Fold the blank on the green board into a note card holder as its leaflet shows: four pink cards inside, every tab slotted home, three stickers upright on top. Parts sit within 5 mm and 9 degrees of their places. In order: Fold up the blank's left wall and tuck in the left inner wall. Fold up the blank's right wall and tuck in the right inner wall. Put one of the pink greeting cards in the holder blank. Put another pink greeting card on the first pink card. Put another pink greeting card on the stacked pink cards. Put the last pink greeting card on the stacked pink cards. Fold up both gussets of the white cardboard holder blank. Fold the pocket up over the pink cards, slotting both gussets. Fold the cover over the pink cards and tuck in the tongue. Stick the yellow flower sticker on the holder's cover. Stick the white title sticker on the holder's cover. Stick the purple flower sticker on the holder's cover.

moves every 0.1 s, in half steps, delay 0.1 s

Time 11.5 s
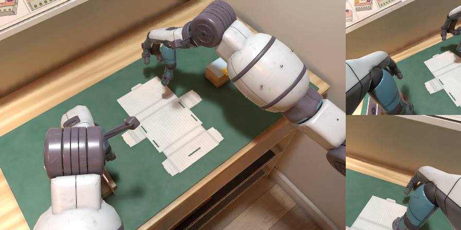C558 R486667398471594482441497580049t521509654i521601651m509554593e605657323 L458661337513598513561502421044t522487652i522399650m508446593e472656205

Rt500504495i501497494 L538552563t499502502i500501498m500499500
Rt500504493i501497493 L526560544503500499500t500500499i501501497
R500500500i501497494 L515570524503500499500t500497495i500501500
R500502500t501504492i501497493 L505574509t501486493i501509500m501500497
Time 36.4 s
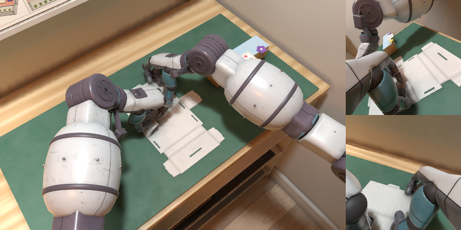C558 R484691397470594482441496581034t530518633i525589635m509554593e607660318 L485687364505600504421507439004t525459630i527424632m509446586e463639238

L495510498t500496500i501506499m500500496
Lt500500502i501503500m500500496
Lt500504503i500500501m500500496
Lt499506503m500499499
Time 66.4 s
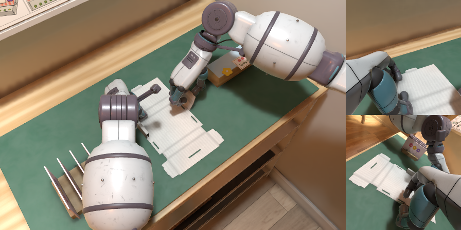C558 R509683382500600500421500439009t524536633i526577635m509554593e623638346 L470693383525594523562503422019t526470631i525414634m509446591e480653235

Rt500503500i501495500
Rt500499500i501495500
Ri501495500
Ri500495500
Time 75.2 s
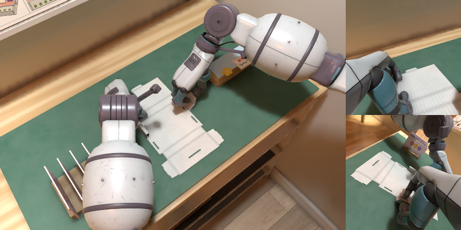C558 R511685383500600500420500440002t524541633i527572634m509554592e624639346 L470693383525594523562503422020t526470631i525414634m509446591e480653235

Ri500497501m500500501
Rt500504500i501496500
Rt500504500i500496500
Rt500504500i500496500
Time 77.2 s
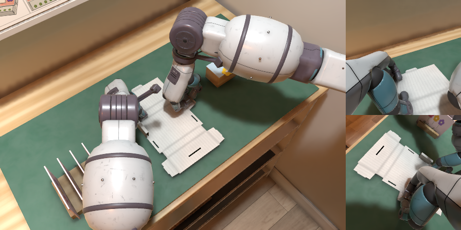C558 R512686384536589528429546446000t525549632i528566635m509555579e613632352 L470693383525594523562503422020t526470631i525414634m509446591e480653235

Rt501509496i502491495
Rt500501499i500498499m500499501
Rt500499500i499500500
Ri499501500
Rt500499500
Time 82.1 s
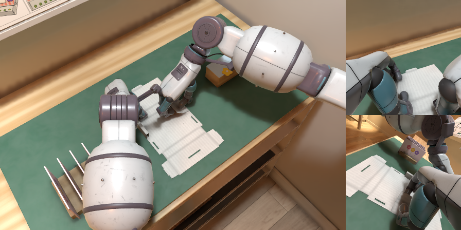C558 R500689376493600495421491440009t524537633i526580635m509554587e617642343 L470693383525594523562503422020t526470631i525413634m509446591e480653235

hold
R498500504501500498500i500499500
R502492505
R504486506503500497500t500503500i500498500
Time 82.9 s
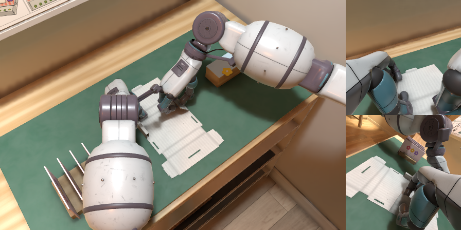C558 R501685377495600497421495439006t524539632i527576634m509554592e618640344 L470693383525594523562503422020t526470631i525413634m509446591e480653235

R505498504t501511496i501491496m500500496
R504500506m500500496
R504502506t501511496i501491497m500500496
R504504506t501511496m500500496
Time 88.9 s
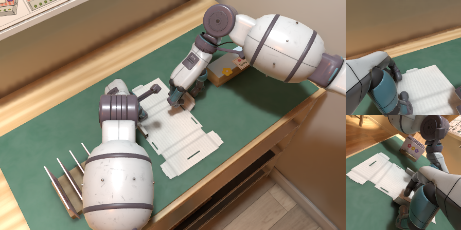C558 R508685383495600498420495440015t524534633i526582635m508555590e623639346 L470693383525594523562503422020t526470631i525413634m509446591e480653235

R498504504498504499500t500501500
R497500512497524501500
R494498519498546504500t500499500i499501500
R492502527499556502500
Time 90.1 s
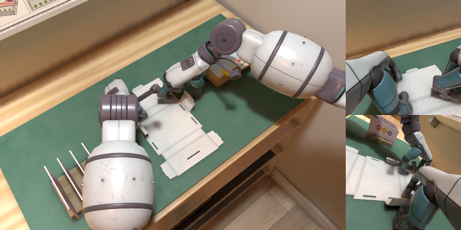C558 R502690387491600499402491483018t525532633i526585635m509554593e628645339 L470693383525594523562503422020t526470631i525413634m509446591e480653235

R477492488499500502500t500499500i500501500
R477494488499494502500t500498500i500502499
R479498484500488500500i500501500
R484502477500472500500t500498500i500502500
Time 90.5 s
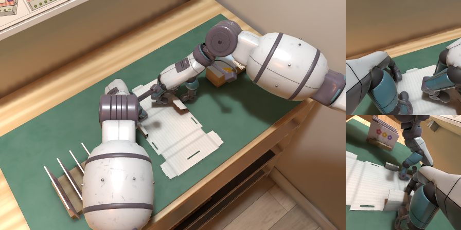C558 R498688384489599498403489480021t524530633i525586635m509554593e626646338 L470693383525594523562503422020t526470631i525413634m509446591e480653235

R489506471500458500500
R498506471497452501500
R503506473497454503500
R504504486497470501500
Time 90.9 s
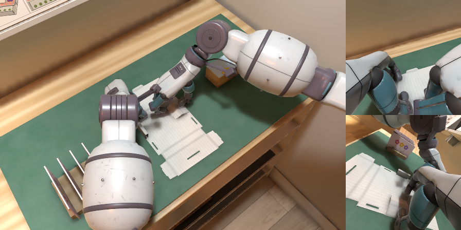C558 R497689377489599495413488452023t524528633i525588635m509554593e620644341 L470693383525594523562503422020t526470631i525413634m509446591e480653235

R502504496
hold
hold
hold
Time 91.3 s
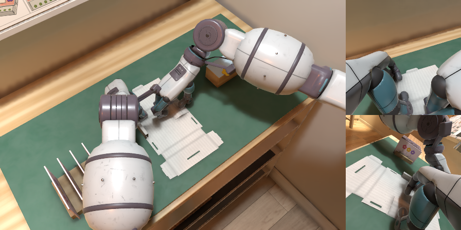C558 R497689375489599494418488445023t524528633i525588635m509554593e618643342 L470693383525594523562503422020t526470631i525413634m509446591e480653235

R499506502503496493500t500501500i500498500
R502508501508492486500i500499500
R499508502512494483500t500503499i500497499m500500498
R501508503513498482500t500504499i500496499m500499496
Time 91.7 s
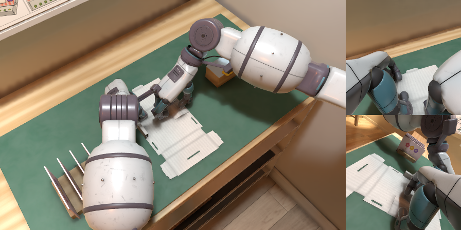C558 R498689376496600498419495441021t524529633i526587635m509554593e617641343 L470693383525594523562503422020t526470631i525413634m509446591e480653235

R501506503513500482500t500505499i500495498
R500504504513500482500t500503500i500498499m500500496
R498504504511500485500t500504500i500497500m500500496
R500502504507500490500i500497500m500500496
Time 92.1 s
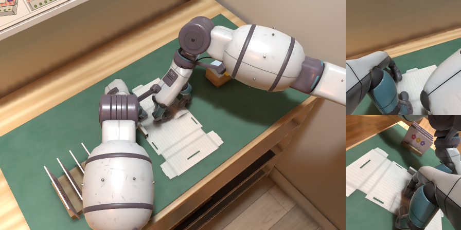C558 R499690376509599507420512442014t524534632i526582633m509554588e614638346 L470693383525594523562503422020t526470631i525413634m509446591e480653235

R505502504503500493500t500503500m500500496
R508504508502500496500t500501500m500500496
R510506511t500501500m500501497
R512506512499500502500m500501499
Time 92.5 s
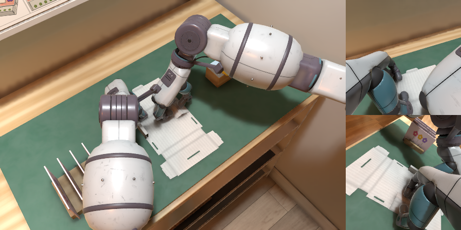C558 R500690377513599510420517442011t524537632i526581634m509554583e613637347 L470693383525594523562503422020t526470631i525413634m509446591e480653235

Rt500501500i500498500m500501501
R504508506
hold
hold
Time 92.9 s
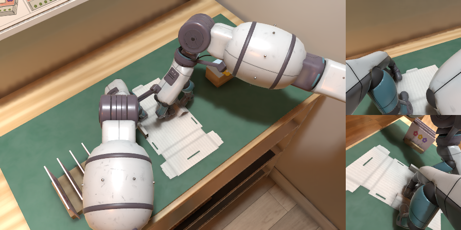C558 R501690378512599510420516442011t524537632i526580634m509555583e615637347 L470693383525594523562503422020t526470631i525413634m509446591e480653235

hold
R502506505502500495500m500499501
R505504509506500492500
R509504510506500492500t500501500i500498500
R510502511506500492500t500502500
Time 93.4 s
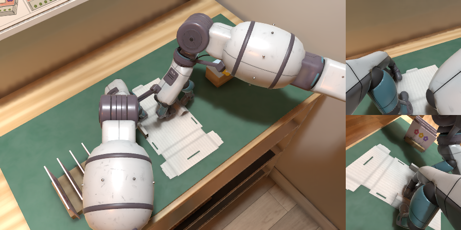C558 R502690379515598512420519443009t524537632i526579633m509554584e614636348 L470693383525594523562503422020t526470631i525413634m509446591e480653235

R509502510503500493500
R507502510502500495500i500498500
R508504508
R506504507t500501500
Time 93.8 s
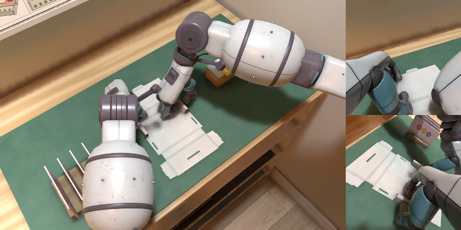C558 R505690380520597515422525443007t524539632i526578634m509554584e614635349 L470693383525594523562503422020t526470631i525413634m509446591e480653235

Rt500501500i500498500
Rt500502500
hold
Ri500498500
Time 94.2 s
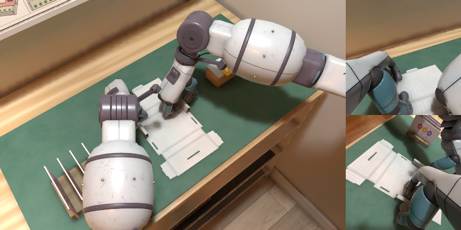C558 R505690381521597515422526443005t524540632i527576634m509554584e615635349 L470693383525594523562503422020t526470631i525413634m509446591e480653235

Rt500502500
Rt500503500i500497500m500501499
Rt501504499i501497499m500501498
Rt501504499i501496499m500501497
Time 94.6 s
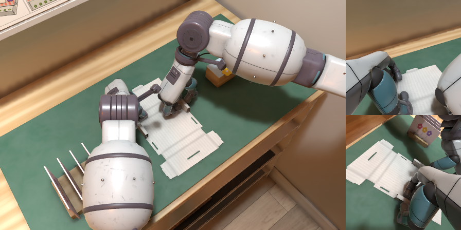C558 R505690381521597515422526443003t524542632i527575634m509554584e615635349 L470693383525594523562503422020t526470631i525413634m509446591e480653235

Rt501504499i501495499m500500497
R499502502t500503499i500496499m500500497
Rt500502500i500498500
hold
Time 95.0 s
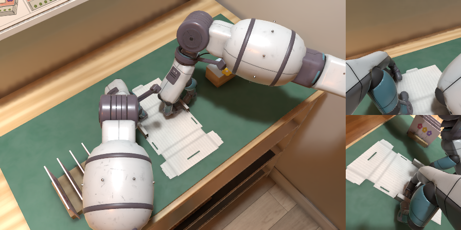C558 R505690381521597515422526443000t525545632i527571634m509555580e615635349 L470693383525594523562503422020t526470631i525413634m509446591e480653235

Rt500501500
R501504503t500500499
Rt500501500m500500501
R500504504499500502500
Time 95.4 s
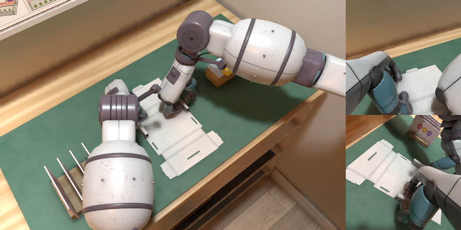C558 R506690381521597515422526443000t524545632i527571634m509555579e615635349 L470693383525594523562503422020t526470631i525413634m509446591e480653235

R498506504498500504500t500500501i500501501m500499513
R499506502497500503500t500501500i500499500m500499511
R499506502497500503500t500503499i500498499m500500504
Rm500500496
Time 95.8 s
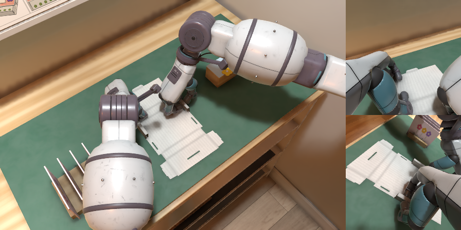C558 R506690381519597514421523443000t524545633i527572635m509554589e616635349 L470693383525594523562503422020t526470631i525413634m509446591e480653235

Ri500498499m500500496
Rt500501500i500499500m500500496
Rm500500497
R499504502499500502500m500500498
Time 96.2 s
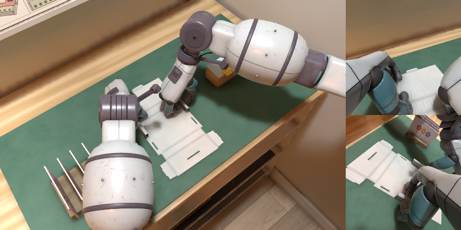C558 R506690381518597513421522443000t524546632i527571634m509554585e616635349 L470693383525594523562503422020t526470631i525413634m509446591e480653235

R501502503493500510500m500500501
R502502505486500518500t500500499i500500499m500500502
R506504507485500520500t500499500i500501500m500500502
R506506507488500517500t500501500i500500499
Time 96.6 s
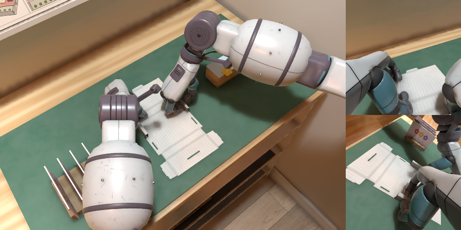C558 R506690381511599509420514442000t524546632i527571634m509554585e618637348 L470693383525594523562503422020t526470631i525413634m509446591e480653235

R506506507491500511500t501500500
R502506505494500508500t500499500i500501500
hold
R497504501i500500501
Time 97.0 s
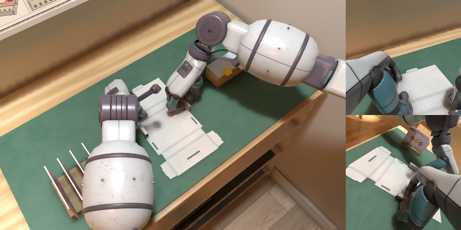C558 R506691382501600502419502441000t525545632i527572634m509554585e621639346 L470693383525594523562503422020t526470631i525413634m509446591e480653235

R496504498497500501500
R495504498t500501500i500499500
R496504500497500501500
hold
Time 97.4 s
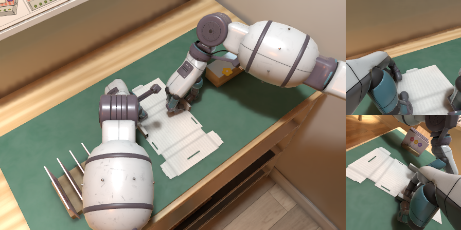C558 R506691381500600501419500441000t524544632i527572635m509554585e621639346 L470693383525594523562503422020t526470631i525413634m509446591e480653235

hold
Rt500501499i500499499
Rt500501500i500499500m500500507
R499502502t501506498i501495498m500500504
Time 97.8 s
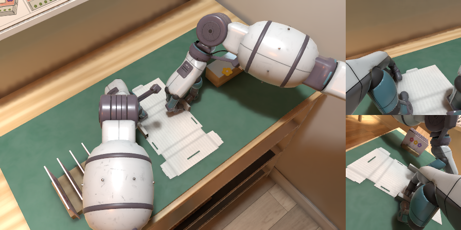C558 R506691381500600500419500441000t525545632i527572634m509554586e621639345 L470693383525594523562503422020t526470631i525413634m509446591e480653235

R498500499t501510496i502491496m500501500
Rt502514493i503487493m500500496
R497502501m500500496
Rt502514493i502488494m500500496
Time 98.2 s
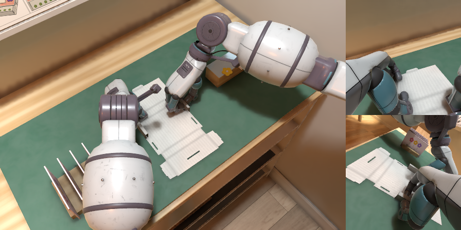C558 R506691381500600500419500441000t525548632i529569633m509554586e621639345 L470693383525594523562503422020t526470631i525413634m509446591e480653235

Rm500500496
Rm500500496
Rm500500496
hold
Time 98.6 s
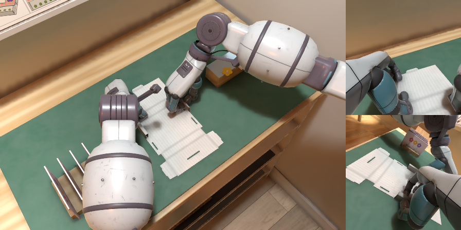C558 R505690381500600500419500442000t525548632i530568633m509554582e621639346 L470693383525594523562503422020t526470631i525413634m509446591e480653235

Rt501514492m500501498
hold
Rt501510495i500492497
Rt500503499i499497499
Rt500499500i500501500m500499501
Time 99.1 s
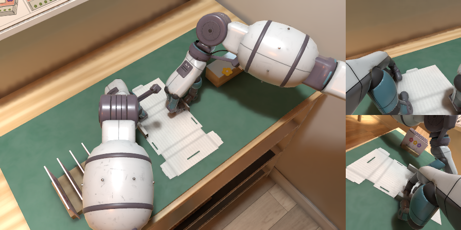C558 R505690381500600500419500442000t525548632i530568633m509555579e621639346 L470693383525594523562503422020t526470631i525413634m509446591e480653235

hold
Rt500499500
Ri500501500
Rt500497500i500503500
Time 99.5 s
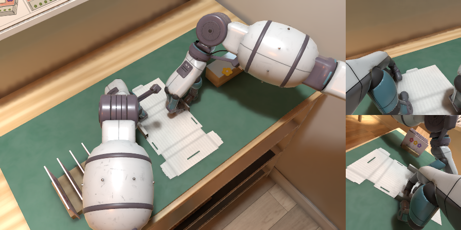C558 R506690381500600500419500441000t525546633i530570633m509554580e621639345 L470693383525594523562503422020t526470631i525413634m509446591e480653235

Rt500491500i499509501m500500504
Rt500489500i498511501m500500507
Rt499493500i497510501m500500508
Rt499498500i496505501m499500508
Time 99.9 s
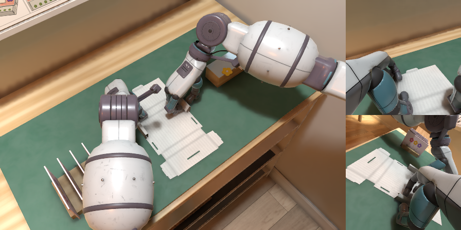C558 R506690381500600500419500441010t525537633i529580634m509554585e621639345 L470693383525594523562503422020t526470631i525413634m509446591e480653235

Ri498499501m499500506
Rm500500504
Rm500501504
R499502502t500498501i500501500m500501504
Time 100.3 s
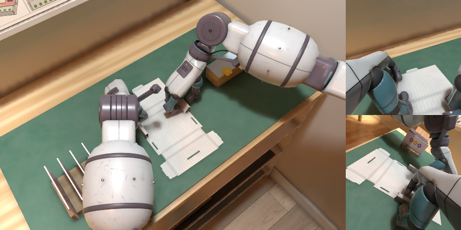C558 R506690381500600500419500441010t524537633i526581635m509554591e621639346 L470693383525594523562503422020t526470631i525413634m509446591e480653235

R501490503
R503478503t500499500i500499499m500500502
R497468501t500501500
R493470497t500501500i500497500m500500499
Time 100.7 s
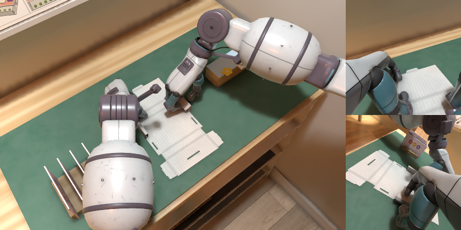C558 R506687381500600500419500441013t524535633i526582635m508555594e622639346 L470693383525594523562503422020t526470631i525413634m509446591e480653235

R495484498m500500499
Ri500499500
hold
hold
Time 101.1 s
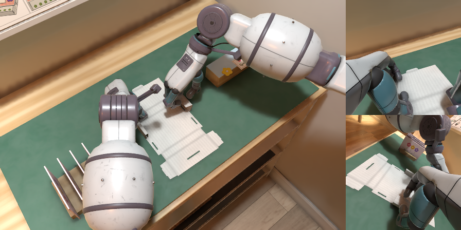C558 R506683380500600500419500441011t524536633i526580635m508554593e622638347 L470693383525594523562503422020t526470631i525413634m509446591e480653235

hold
hold
R497500501
hold
hold
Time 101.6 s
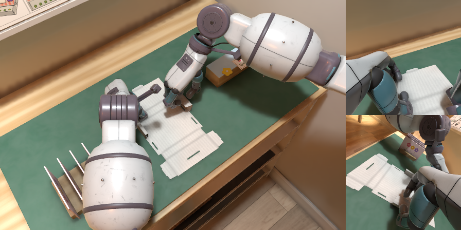C558 R505683380500600500419500441010t524536633i526580635m508554593e622638347 L470693383525594523562503422020t526470631i525413634m509446591e480653235

hold
R494506499t500501500
R490508498t500501499i500498499m500500499
R490508498t500501500i500499500
R494508499
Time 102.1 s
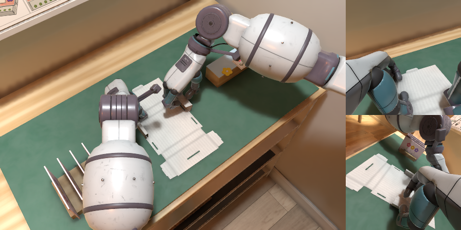C558 R505684380500600500419500441010t524537633i526579635m509554593e621638347 L470693383525594523562503422020t526470631i525413634m509446591e480653235

R496510498
R496510498m500500501
R496510500
R496510500
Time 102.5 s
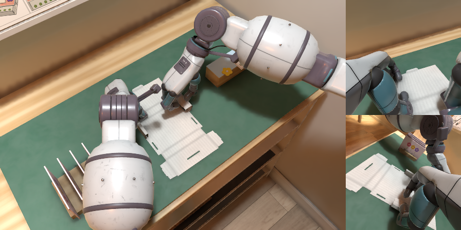C558 R504685379500600500419500441009t524538633i526579635m509554592e620638346 L470693383525594523562503422020t526470631i525413634m509446591e480653235

R496508500t501499500
R496508500
hold
Rt501499501
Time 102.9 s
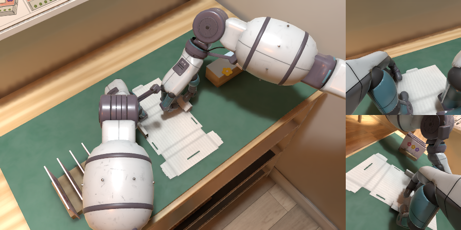C558 R503685379500600500419500441009t524537633i526579635m509554593e620638346 L470693383525594523562503422020t526470631i525413634m509446591e480653235

hold
hold
hold
hold
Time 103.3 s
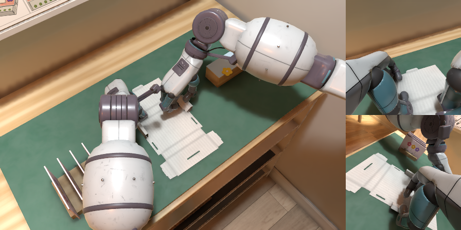C558 R503685379500600500419500441010t524537633i526579635m509554593e619639346 L470693383525594523562503422020t526470631i525413634m509446591e480653235

Rt500500501
Rt500501501
R499506502
R499508502
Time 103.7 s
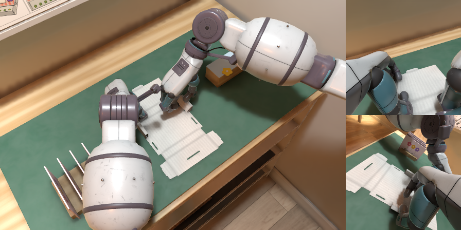C558 R503685379500600500419500441010t524537634i526579635m509554593e619639346 L470693383525594523562503422020t526470631i525413634m509446591e480653235

R498508504
R497508503t501500500
R497508501
hold
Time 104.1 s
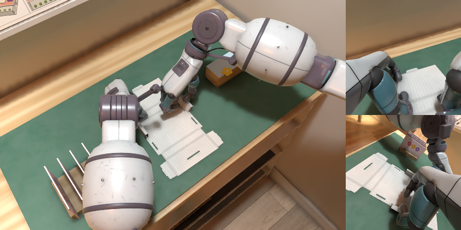C558 R503686379500600500419500441009t524538634i526579635m509554593e619639346 L470693383525594523562503422020t526470631i525413634m509446591e480653235

hold
R496508500
R492506499
R491504496
R491504496
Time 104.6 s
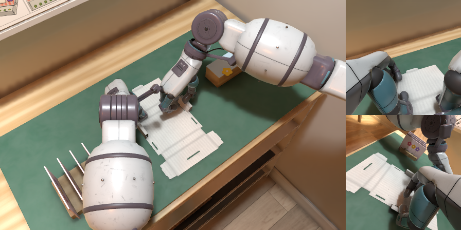C558 R502686378500600500419500441010t524537633i526579635m509554593e619639346 L470693383525594523562503422020t526470631i525413634m509446591e480653235

R490504498
R490502498
R490502498
R491502496
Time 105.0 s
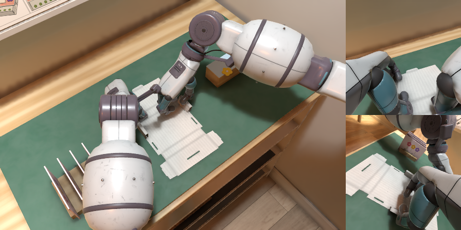C558 R501686377500600500419500441009t525537634i526579635m509554593e618639346 L470693383525594523562503422020t526470631i525413634m509446591e480653235

R493502497
R495504498
hold
hold
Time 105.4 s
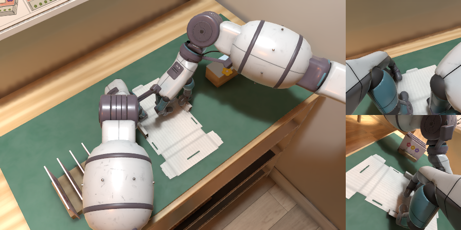C558 R499686376500600500419500441009t525537634i526579635m509554593e617639345 L470693383525594523562503422020t526470631i525413634m509446591e480653235

hold
R504494506t500498500i500502500
R509488510
R519490517t500497500i500503500
R528500521500500500500
